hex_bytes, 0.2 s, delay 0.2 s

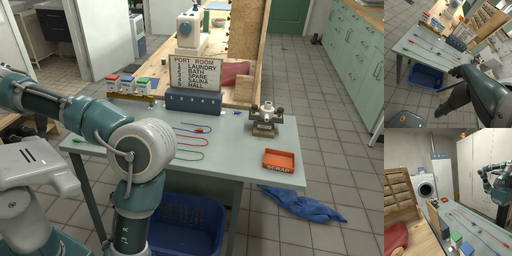R -339 418 553, 0 100 0, 48 0 88, 96, tips 15 -12 123, 21 106 124, 4 106 125, -13 107 122, -28 104 102. Base. Camera 1558, 0 58 82, 100 0 0

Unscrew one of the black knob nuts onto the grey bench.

8008037B4800800800000800800800800800800800800800800800800800800800800800800
